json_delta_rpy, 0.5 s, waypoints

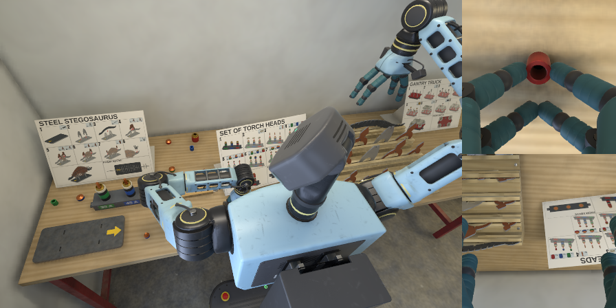R 328 -343 532, 0 0 -100, 0 100 0, 112, tips 19 -66 131, 19 66 131, -19 66 131, -19 -66 131. L 315 45 24, 0 0 -100, 0 -100 0, 15, tips 19 15 130, 19 -16 130, -19 -7 127, -19 6 127. Base. Camera -176 232 922, 65 -18 -74, -21 -98 5

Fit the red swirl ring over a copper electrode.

{"right": {"rotation": {"roll": 0.0, "pitch": 0.1, "yaw": 0.0}}, "left": {"position": {"x": 7.4, "y": 19.6, "z": 75.7}, "grip": 0.01, "thumb": {"thumb_x": 0.0, "thumb_y": -7.9, "thumb_z": -3.1}, "index": {"index_x": 0.0, "index_y": 14.0, "index_z": -5.6}, "middle": {"middle_x": 0.0, "middle_y": 4.0, "middle_z": -1.9}, "ring": {"ring_x": 0.0, "ring_y": -3.5, "ring_z": -1.5}}, "base": {"forward": 0.1, "left": 0.1, "turn_left": 0.0}}
